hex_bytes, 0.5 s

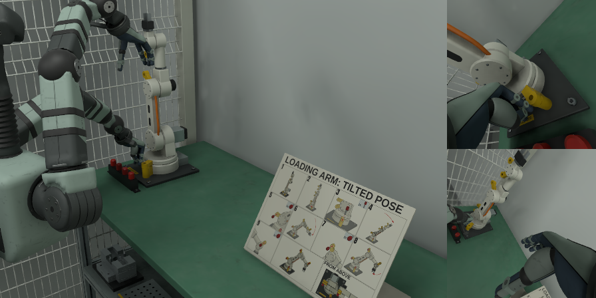R -260 294 1387, 0 100 0, 62 0 78, 81, tips 13 -10 103, 18 89 104, 3 90 105, -11 90 102. L -325 727 1684, -1 100 1, -54 0 -84, 0, tips 12 -41 98, 21 -37 104, 5 -31 99, -9 -35 51. Base. Camera 1657, 0 37 93, 100 1 0

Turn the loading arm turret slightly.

7FC8008008008008000008008008008008008008008008008008008007B97FF7F6800800800FFF8008008008008008007EB804807800800800800800800
